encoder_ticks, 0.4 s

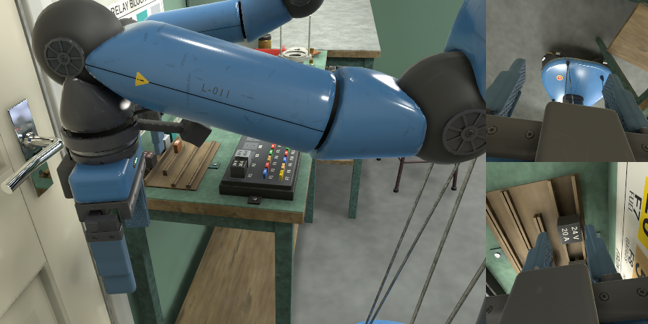R joints 5 33 50 0 -83 -80, 614 -264 883, -1 0 -100, 97 -26 -1, 41. L joints -5 21 87 0 -109 5, 558 172 987, 0 0 -100, 0 -100 0, 94. Torso joints 805. Base. Camera 438 538 1303, -2 -86 -51, -100 5 -4
2108,2421,2615,2049,1104,1136,41,1988,2292,3040,2048,813,2108,94,805,0,0,2048

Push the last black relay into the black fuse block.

2108,2451,2509,2048,1185,1136,41,1988,2292,3039,2048,813,2108,94,805,0,0,2048
